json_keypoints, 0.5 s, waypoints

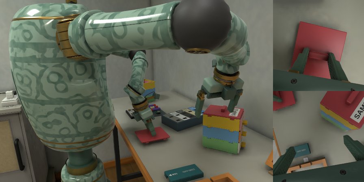R 441 -257 200, 3 35 -94, 100 -8 1, 110. L 312 0 41, 31 -1 -95, -2 -100 0, 43. Base. Camera 10 -809 454, 28 93 -25, 95 -30 -6
{"right": {"points": [436.7, -299.3, 312.6, 376.0, -252.1, 199.9, 505.6, -262.3, 200.7]}, "left": {"points": [273.9, 1.2, 155.2, 311.0, -31.0, 41.3, 312.2, 31.8, 41.2]}, "base": [0.0, 0.0, 0.000]}

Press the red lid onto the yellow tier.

{"right": {"points": [436.8, -299.2, 312.6, 376.0, -251.9, 199.9, 505.6, -262.1, 200.7]}, "left": {"points": [301.9, 89.1, 221.0, 340.8, 64.2, 107.1, 338.7, 117.1, 107.2]}, "base": [0.1, 0.0, 0.000]}
